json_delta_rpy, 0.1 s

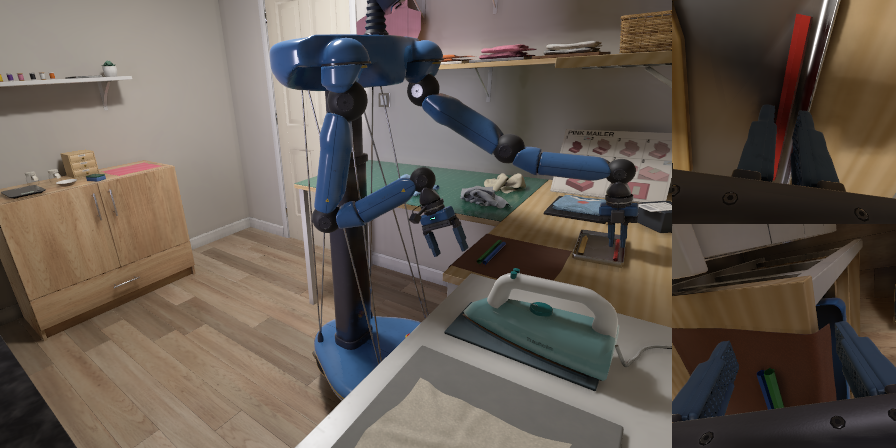R 358 -102 863, 43 0 -90, -90 0 -43, 85. L 730 280 835, 13 1 -99, 99 9 13, 18. Base. Camera 831 -1129 1380, -63 69 -36, 76 65 -6

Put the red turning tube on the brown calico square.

{"left": {"position": {"x": -0.2, "y": -0.2, "z": -1.2}}}
